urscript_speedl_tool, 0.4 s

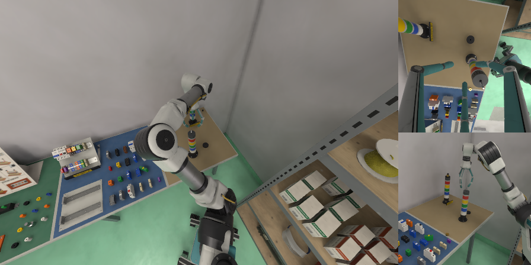R -38 651 562, 0 100 -2, 5 -2 -100, 65, tips 0 -39 200, 33 20 199, -34 20 200. Base. Head -74 53. Camera 948, 0 80 60, 100 0 0

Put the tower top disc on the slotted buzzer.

speedl(in_tool([0.062, -0.043, 0.212, 0.00, -0.01, 0.42]), a=5)
rq_move(161)
set_thumb([0.000, 0.000, 0.000])
set_index([0.000, 0.000, 0.000])
set_middle([0.000, 0.000, 0.000])
set_base([0.000, 0.000, 0.000])
set_head([0.00, 0.00])
